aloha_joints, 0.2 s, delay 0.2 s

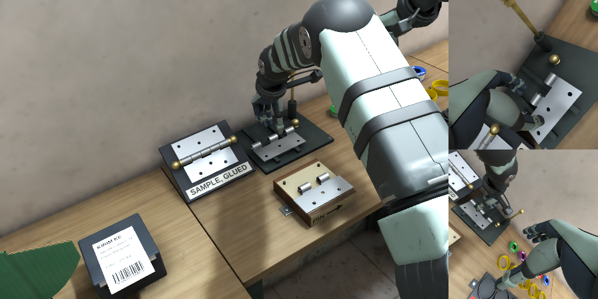R joints 152 17 62 118 61 -12 8, 449 -64 257, 0 0 -100, 100 0 0, 81, tips 13 -10 103, 18 89 104, 3 90 105, -11 90 102. L joints 122 -11 13 71 9 -28 2, 614 55 68, -25 3 -97, -96 12 25, 49, tips 13 -9 104, 20 -71 105, 5 -70 105, -8 -34 55. Torso joints 685. Base. Camera -7 477 646, 69 -32 -65, -50 -86 -10
[2.132, -0.196, 0.233, 1.235, 0.164, -0.490, 0.037, 0.61, 0.013, -0.009, 0.104, 0.020, -0.071, 0.105, 0.005, -0.070, 0.105, -0.008, -0.034, 0.055, 2.660, 0.303, 1.074, 2.067, 1.065, -0.209, 0.140, 1.00, 0.013, -0.010, 0.103, 0.018, 0.089, 0.104, 0.003, 0.090, 0.105, -0.011, 0.090, 0.102, 0.685, 0.000, 0.000, 0.000]

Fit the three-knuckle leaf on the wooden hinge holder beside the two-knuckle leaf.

[2.088, -0.224, 0.237, 1.161, 0.240, -0.526, 0.136, 0.62, 0.013, -0.009, 0.104, 0.019, -0.070, 0.105, 0.005, -0.070, 0.105, -0.008, -0.034, 0.055, 2.661, 0.304, 1.074, 2.068, 1.065, -0.209, 0.140, 1.00, 0.013, -0.010, 0.103, 0.018, 0.089, 0.104, 0.003, 0.090, 0.105, -0.011, 0.090, 0.102, 0.685, 0.000, 0.000, 0.000]
